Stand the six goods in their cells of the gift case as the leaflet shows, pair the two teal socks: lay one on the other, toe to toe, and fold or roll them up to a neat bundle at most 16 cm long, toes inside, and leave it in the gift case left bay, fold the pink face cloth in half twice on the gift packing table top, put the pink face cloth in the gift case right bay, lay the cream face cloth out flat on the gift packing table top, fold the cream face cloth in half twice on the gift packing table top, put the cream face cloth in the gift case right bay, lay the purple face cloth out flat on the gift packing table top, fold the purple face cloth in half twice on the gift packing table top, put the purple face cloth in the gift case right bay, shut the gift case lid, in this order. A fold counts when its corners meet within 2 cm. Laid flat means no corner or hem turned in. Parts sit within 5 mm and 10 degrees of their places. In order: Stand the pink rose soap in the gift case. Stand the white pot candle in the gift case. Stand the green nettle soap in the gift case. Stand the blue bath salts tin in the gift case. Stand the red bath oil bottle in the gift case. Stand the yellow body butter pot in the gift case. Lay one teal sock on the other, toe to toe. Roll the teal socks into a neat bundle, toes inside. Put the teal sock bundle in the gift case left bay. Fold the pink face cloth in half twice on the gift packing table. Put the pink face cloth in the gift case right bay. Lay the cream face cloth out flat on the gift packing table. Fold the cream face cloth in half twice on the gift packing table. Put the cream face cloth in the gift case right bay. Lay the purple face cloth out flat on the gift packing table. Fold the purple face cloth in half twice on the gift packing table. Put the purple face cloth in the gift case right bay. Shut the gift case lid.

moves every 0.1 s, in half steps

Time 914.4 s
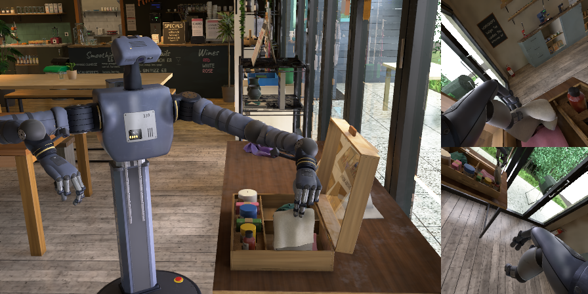C517 R389628545500600500589500455038t515520624i523573625m507574625r490540566l478539560e300590596 L557642549487594468503533595005t517468625i523448626m507448625r490457556l478458551e532610657

hold
hold
hold
hold
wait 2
L500498500500504500500
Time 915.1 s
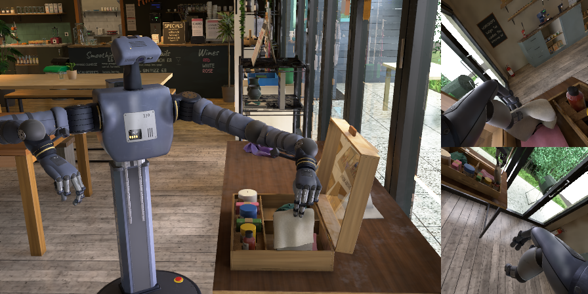C517 R389628545500600500589500455038t515520624i523573625m507574625r490540566l478539560e300590596 L557643549487594468503532595005t517468625i523448626m507449625r490457556l478458551e533611658

L500494497500506500500
L501488496500508503500
L503486494500510503500
L505482491500514503500
L502480491500516503500
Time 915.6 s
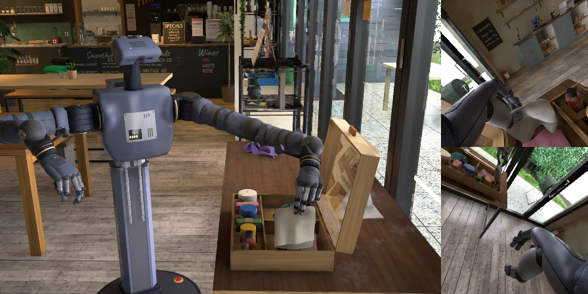C517 R389628545500600500589500455038t515520624i523573625m507574625r490540566l478539560e300590596 L558640548482594470511533594005t517468625i523448626m507449625r490457556l478458551e528605650

L495486493501512501500
L494494497e465460458
L499498501500502500500e482480481
hold
hold
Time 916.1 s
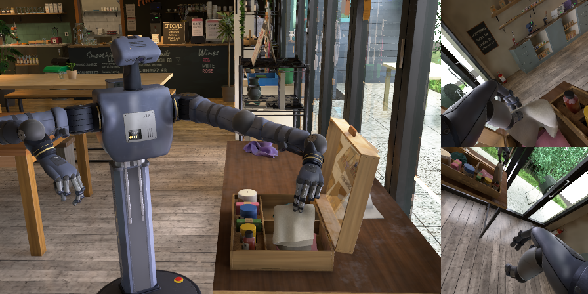C517 R389628545500600500589500455038t515520624i523573625m507574625r490540566l478539560e300590596 L557638547479593471516533593005t517468625i523448626m507449625r490457556l478458551e520597640

hold
hold
hold
hold
hold
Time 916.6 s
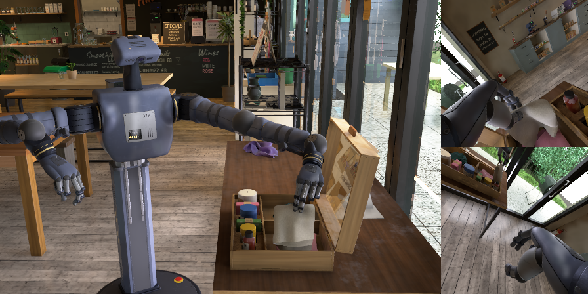C517 R389628545500600500589500455038t515520624i523573625m507574625r490540566l478539560e300590596 L557638547480593471516533593005t517468625i523448626m507449625r490457556l478458551e520597640

hold
hold
hold
hold
hold
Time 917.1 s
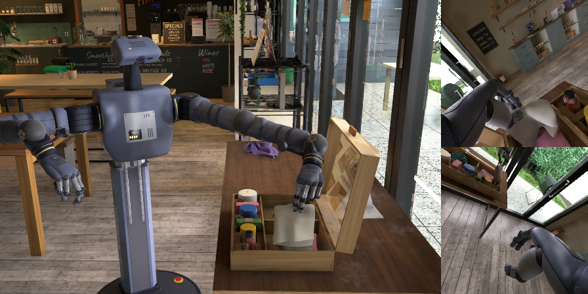C517 R389628545500600500589500455038t515520624i523573625m507574625r490540566l478539560e300590596 L557638547480593471516533593005t517468625i523448626m507449625r490457556l478458551e520597640

hold
hold
hold
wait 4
L500496500499500499500e515516516
L500494500496500499500
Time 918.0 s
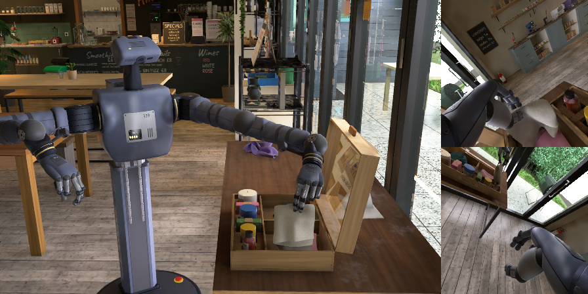C517 R389628545500600500589500455038t515520624i523573625m507574625r490540566l478539560e300590596 L557638547480593471516533593005t517468625i523448626m507449625r490457556l478458551e522598642

L501490501491500498500
L500486500490502496500
L499484499487504496500
L497482497484504497500
L497484497484504497500
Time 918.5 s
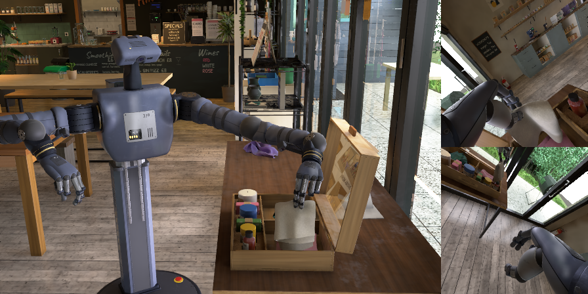C517 R389628545500600500589500455038t515520624i523573625m507574625r490540566l478539560e300590596 L557634546482591462519542589005t517468625i524448626m507449625r490457556l478458551e528605650

L501484496486506495500
L501488496487508496500
L498488496486508498500
L498490496489508498500
L500492497491506498500
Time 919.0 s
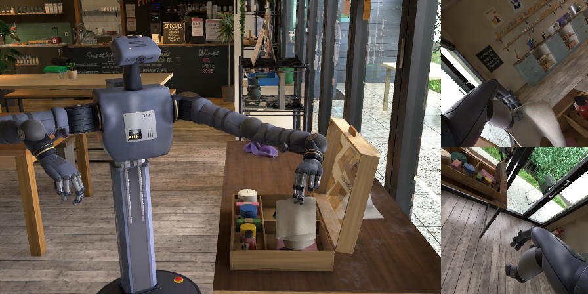C517 R389628545500600500589500455038t515520624i523573625m507574625r490540566l478539560e300590596 L557630545482586452527551582005t518468625i524448626m507448625r490457556l478458551e527605649

L500492497493504499500
hold
L500496500497502500500
L500498500
hold
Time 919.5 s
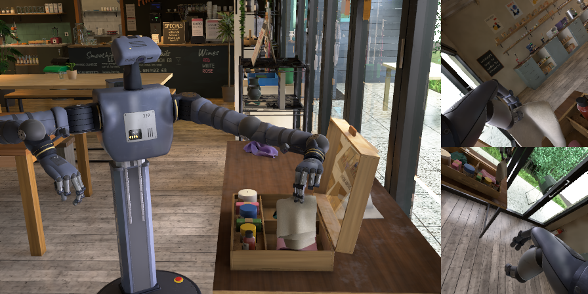C517 R389628545500600500589500455038t515520624i523573625m507574625r490540566l478539560e300590596 L557629544481584449529554579005t518468625i524448626m507448625r490457556l478458551e526604647

hold
hold
hold
hold
hold
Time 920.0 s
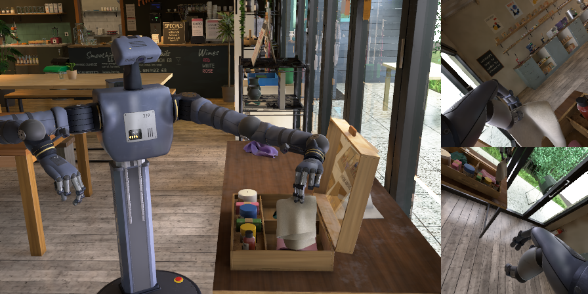C517 R389628545500600500589500455038t515520624i523573625m507574625r490540566l478539560e300590596 L557629544481584449529554579005t518468625i524448626m507448625r490457556l478458551e526604647

hold
hold
hold
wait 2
L500496500500498500500
L500492497499494501500
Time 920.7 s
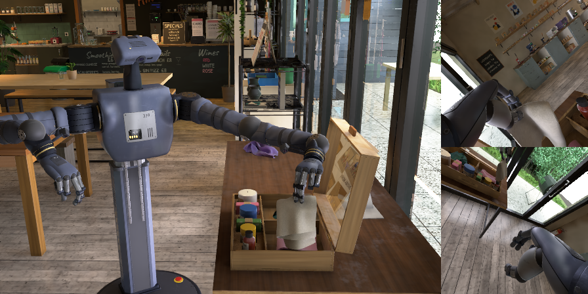C517 R389628545500600500589500455038t515520624i523573625m507574625r490540566l478539560e300590596 L557629544481584449528554579005t518468625i524448626m507448625r490457556l478458551e527604648

L501490493497490500500
L500486492494488500500
L498482490493484502500
L498480487493482502500
L496482483493482502500e512508522
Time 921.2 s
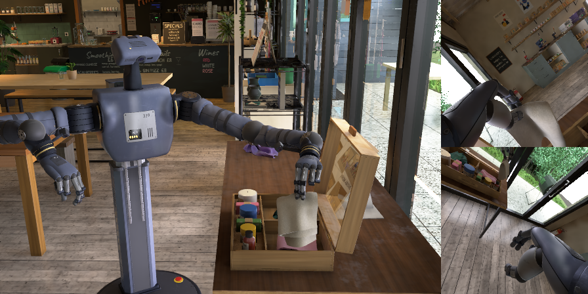C517 R389628545500600500589500455038t515520624i523573625m507574625r490540566l478539560e300590596 L557625541488581443518558580005t517468625i524448626m507448626r490457556l478458551e530610654

L496486480493482502500e509504514
L499492477494480500500
L499502472494480500500
L497508470494482500500
L496516472496482499500
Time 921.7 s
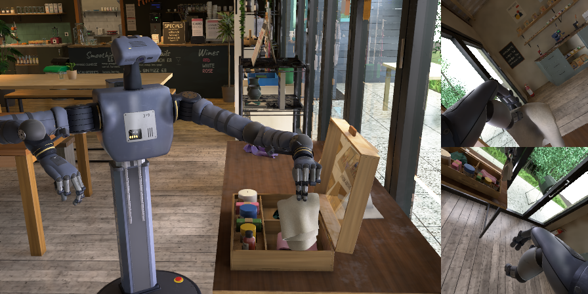C517 R389628545500600500589500455038t515520624i523573625m507574625r490540566l478539560e300590596 L557624535496579438504562579005t517468625i524448626m507448626r490457556l478458551e530611655

L498532485499488499500
L498548496
L503554506
L502550513501500501500
L501544525503502500500
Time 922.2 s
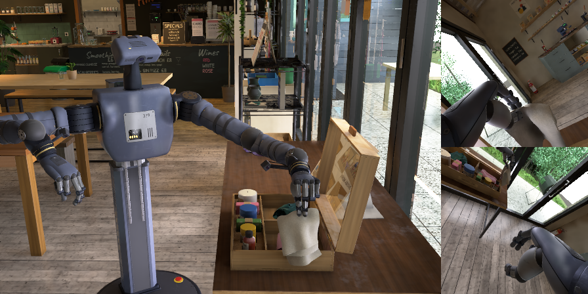C517 R389628545500600500589500455038t515520624i523573625m507574625r490540566l478539560e300590596 L557636533501578438499562578005t517468625i524448626m507448626r490457556l478458551e529617655

L499538537506502500500
L502532542507502501500
L502530545508502500500
L501532544508504500500
L502530542510504501500
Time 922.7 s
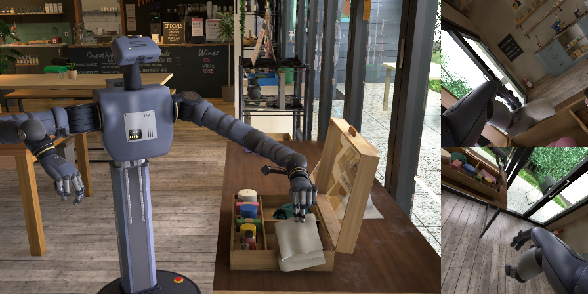C517 R389628545500600500589500455038t515520624i523573625m507574625r490540566l478539560e300590596 L557645544500582443501557582005t517468625i524448626m507448626r490457556l478458551e533622666

L502530542510502501500e518500537
L501532541510502501500e516498536
L500528535510502501500
L501522528508502500500
L501516520506502500500
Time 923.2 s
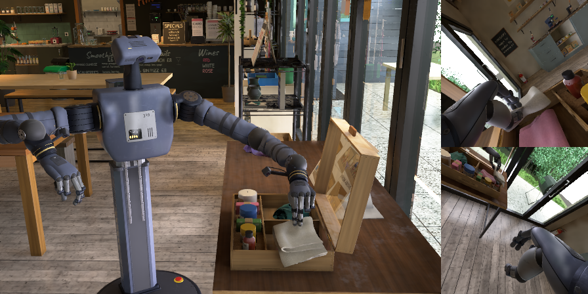C517 R389628545500600500589500455038t515520624i523573625m507574625r490540566l478539560e300590596 L557653555499587450503550587005t517468625i523448626m507448625r490457556l478458551e537622675

L501510511
L500504506
hold
hold
hold
